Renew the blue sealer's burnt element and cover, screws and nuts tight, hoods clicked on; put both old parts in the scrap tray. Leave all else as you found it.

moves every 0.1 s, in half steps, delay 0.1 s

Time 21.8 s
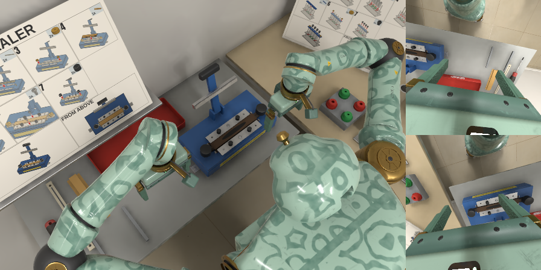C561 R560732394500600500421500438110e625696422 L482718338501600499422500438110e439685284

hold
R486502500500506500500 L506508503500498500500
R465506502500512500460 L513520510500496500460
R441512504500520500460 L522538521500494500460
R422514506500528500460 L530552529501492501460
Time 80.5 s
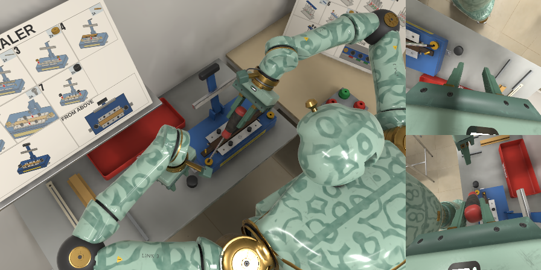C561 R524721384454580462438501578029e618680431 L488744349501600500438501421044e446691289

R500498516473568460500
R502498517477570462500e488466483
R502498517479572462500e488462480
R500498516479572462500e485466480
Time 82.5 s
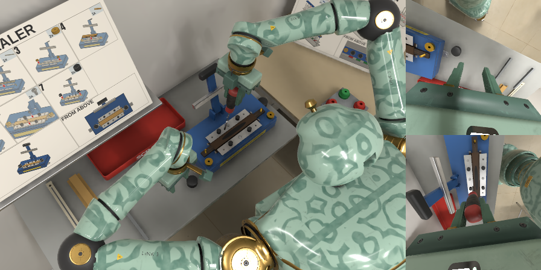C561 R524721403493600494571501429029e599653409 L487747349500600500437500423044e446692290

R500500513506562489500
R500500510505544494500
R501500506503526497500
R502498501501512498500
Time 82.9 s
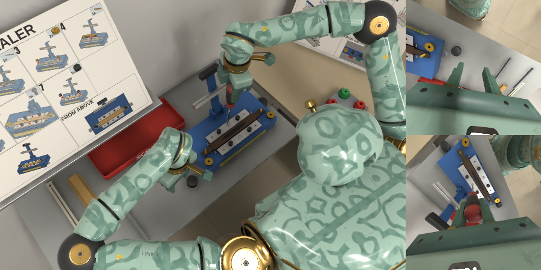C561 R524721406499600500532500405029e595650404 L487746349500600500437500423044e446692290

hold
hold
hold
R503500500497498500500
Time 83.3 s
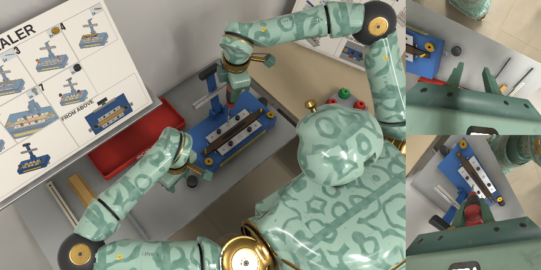C561 R524720406500600500527500404029e595650404 L487746349500600500437500423044e446692290

R503502500496498499500
R501506498
R500508500
R501510498
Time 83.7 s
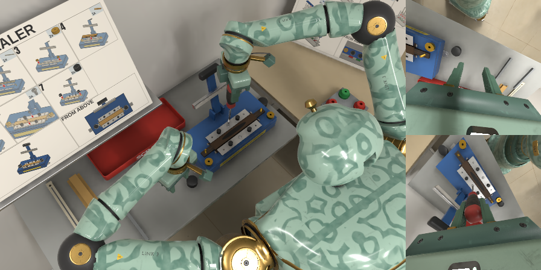C561 R524722406500600498528498404029e595651405 L487746349500600500437500423044e446692290

R501510498
R501510498
R500508500
R501508498
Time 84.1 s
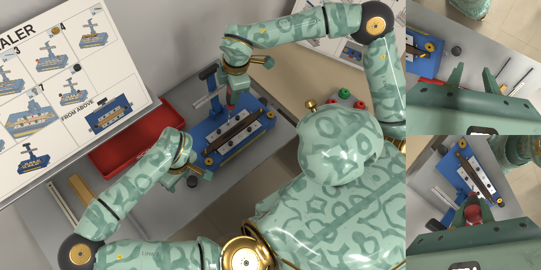C561 R524723406500600499528499404029e595651405 L487746349500600500437500423044e446692290

hold
hold
R500508500497450500500
R500508500497400500500
R502508501497378500500
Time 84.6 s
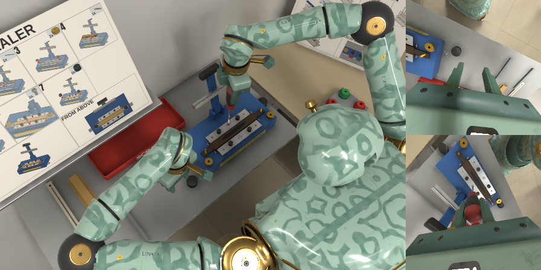C561 R524723406500600499539499408029e595652406 L488746349500600500437500423044e446692290

R500506500497376500500e497514513
R500506500498374499500
R500506500500374500500
R500506500500376500500
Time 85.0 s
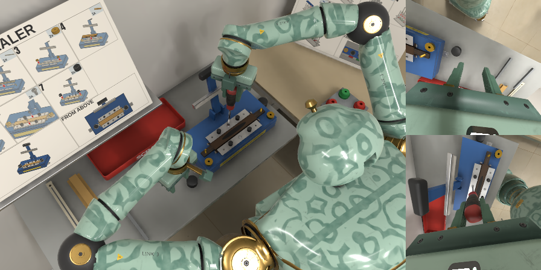C561 R524724407502600500596498473029e594655408 L488746349500600500437500423044e446692290

R502506501498376499500
R500506500498376499500
R500506500500376500500
R500506500500376500500
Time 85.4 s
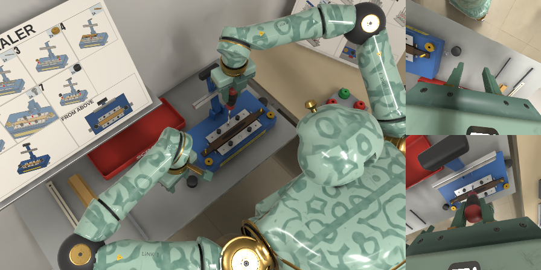C561 R523724407502600502581497558029e594657411 L487746349500600500437500423044e446692290

R502506501500374500500
R500506500500374500500e505506507
R500506500500376500500
R500506500500376500500
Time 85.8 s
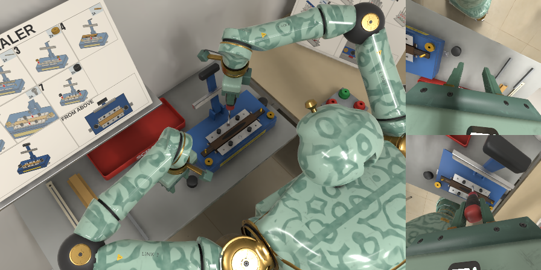C561 R523723406501600503505497600029e595659413 L487746349500600500437500423044e446692290

R502506501500376500500
R502506501500374500500
R502506501500374500500
R500506500500376500500
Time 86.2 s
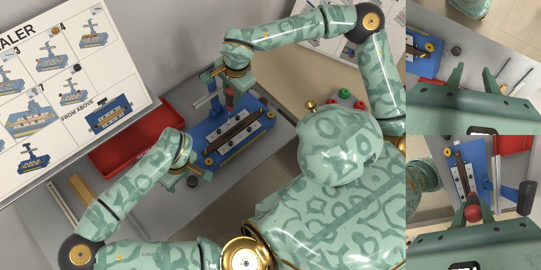C561 R523723406499600502425498566029e596661415 L488746349500600500437500423044e446692290

R500506500500376500500e505506507
R502506501499374502500
R502506501499382502500
R500506500499426502500
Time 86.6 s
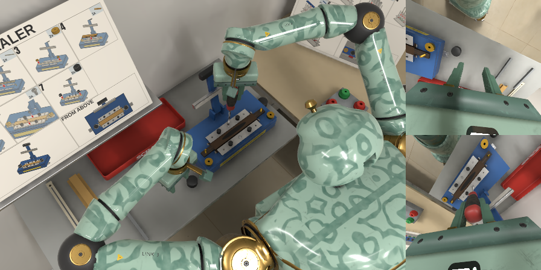C561 R524723406498600501402498483029e596662416 L488746349500600500437500423044e446692290

R500506500500472500500
hold
hold
R500500500
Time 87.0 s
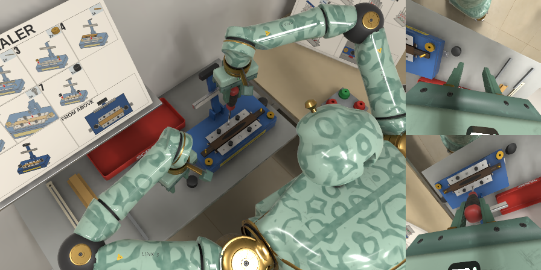C561 R524723406498600500412498452029e596663417 L487746349500600500437500423044e446692290

R500496500500508500500
R500496500500548500500
R500496500502594501500
R500498500502618501500
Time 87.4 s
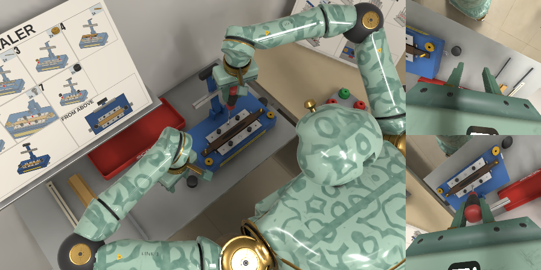C561 R524723406498600500404498473029e596663417 L487746349500600500437500423044e446692290

R500498500502624501500e498488490
R500498500500624500500
R500498500502624501500
R500498500502624501500
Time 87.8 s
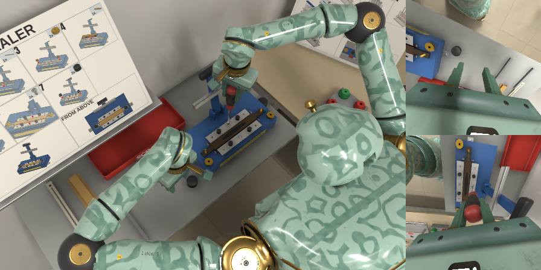C561 R523723406499600502419498558029e596661415 L487746349500600500437500423044e446692290

R500498500500624500500
R502498501500624500500e493488486
R502500501500622500500
R502498501502622501500
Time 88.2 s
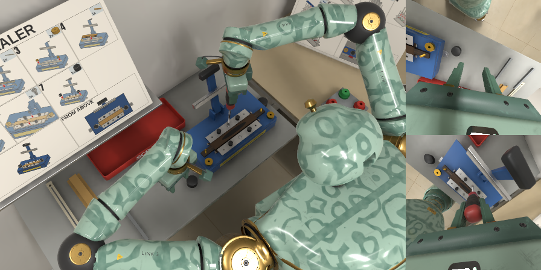C561 R523723407500600503494497600029e595659413 L487746349500600500437500423044e446692290

R502498501501624498500
R502498501501624498500
R501500498501624498500
R501500498502624501500e499488489
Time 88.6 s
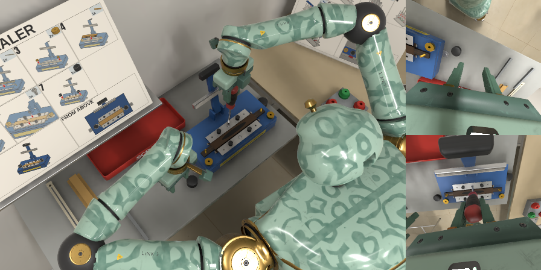C561 R523723407502600502574497567029e594658411 L487746349500600500437500423044e446692290

R503498500502624501500
R504498498500624500500
R503498497500624500500
R501500498500624500500
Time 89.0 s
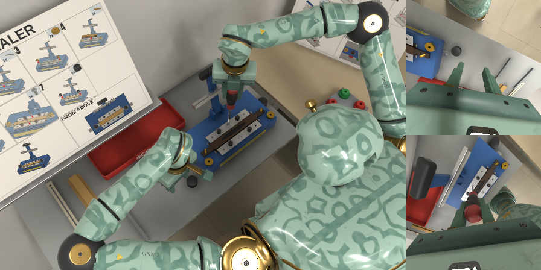C561 R524723407502600500599498483029e594655409 L487746349500600500437500423044e446692290

R501498498500624500500e501484483
R503498497500624500500
R503500497500614500500
R501504498500572500500
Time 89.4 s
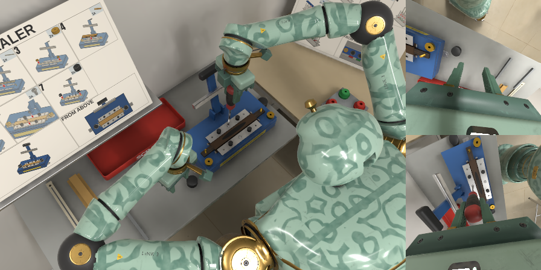C561 R524723406500600499548499413029e595652406 L487746349500600500437500423044e446692290

R500506500498520499500
R500506500498456499500
R500504500498406499500
R502504501499380502500
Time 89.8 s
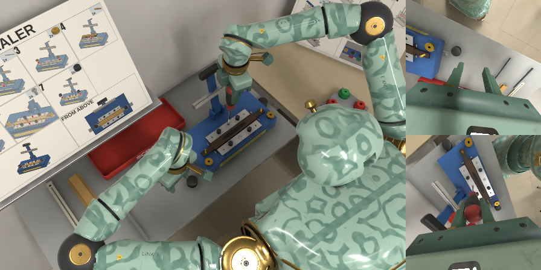C561 R524723406501600499549499413029e594652405 L487746349500600500437500423044e446692290

R502504501499374502500
R500504500499374502500
R500504500500374500500e497512510
R500504500498374499500
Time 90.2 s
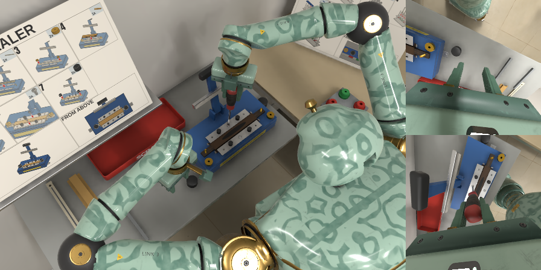C561 R524723407502600500599498483029e594655409 L487746349500600500437500423044e446692290

R500504500500372500500
R500504500500374500500
R502504501500374500500
R502504501498374499500
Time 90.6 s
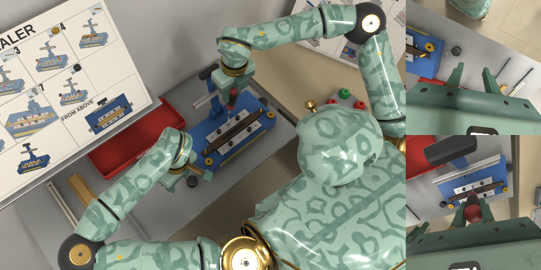C561 R523723406502600502574498567029e594657411 L487746349500600500437500423044e446692290

R500504500500374500500e502506507
R501504498500374500500
R501504498500374500500
R500504500500374500500
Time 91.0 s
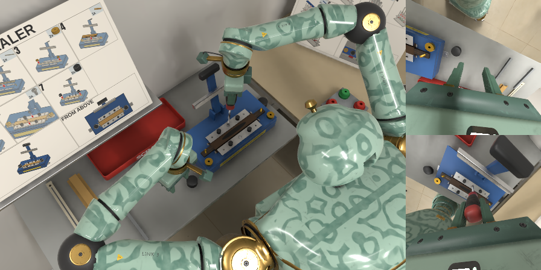C561 R523723406500600503494497600029e595659413 L487746349500600500437500423044e446692290

R502504501500374500500
R503504500500372500500
R503504500500372500500
R500504500500374500500e505506507
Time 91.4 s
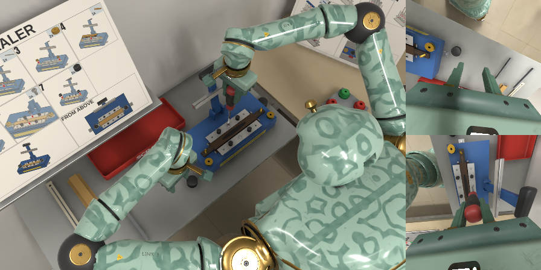C561 R523723406498600502418497557029e596661415 L487746349500600500437500423044e446692290

R502504501500374500500
R502504501500374500500
R502504501500382500500
R500504500500424500500
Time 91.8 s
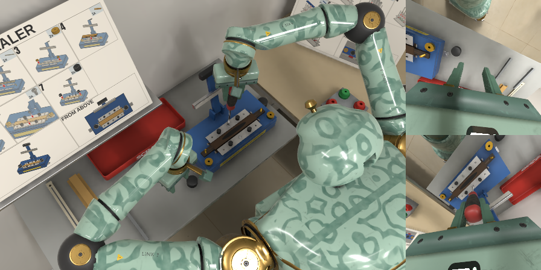C561 R524723406498600501404498472029e597662416 L487746349500600500437500423044e446692290

R500504500500468500500
hold
hold
R500500500
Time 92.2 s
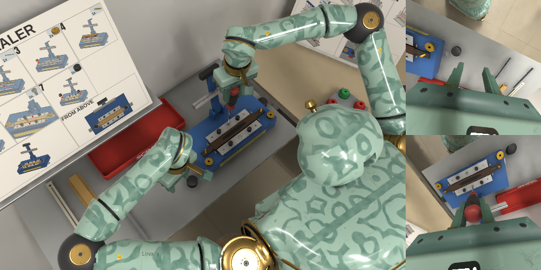C561 R524723406498600500413498451029e597663417 L487746349500600500437500423044e446692290

R500496500500508500500
R500496500500550500500
R500496500502594501500
R498498499502618501500
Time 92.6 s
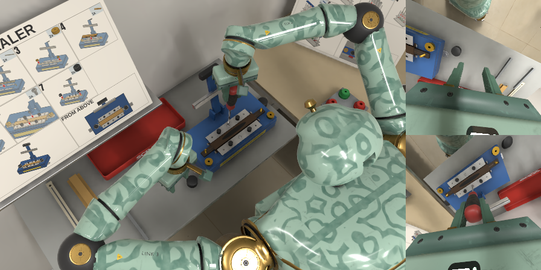C561 R524723406498600500404498473029e596663416 L487746349500600500437500423044e446692290

R498498499502624501500e496488489
R500498500500624500500
R500498500502622501500
R502498501502624501500
